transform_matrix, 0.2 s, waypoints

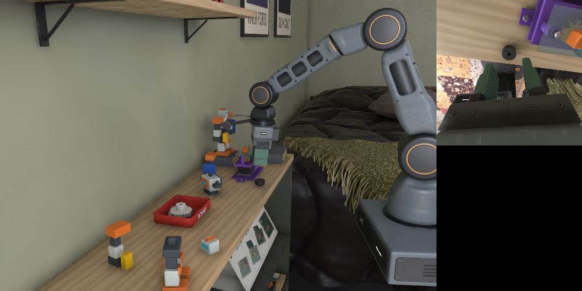R 460 -123 83, 6 0 -100, 8 -100 1, 41. Camera 460 1000 414, 10 -96 -25, -99 -10 -2
matrix: 0.995 0.084 0.056 0.460 0.084 -0.996 -0.005 -0.123 0.056 0.009 -0.998 0.083; gripper: 0.041

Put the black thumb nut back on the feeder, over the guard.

matrix: 0.991 0.130 0.013 0.459 0.130 -0.992 0.002 -0.122 0.013 0.000 -1.000 0.066
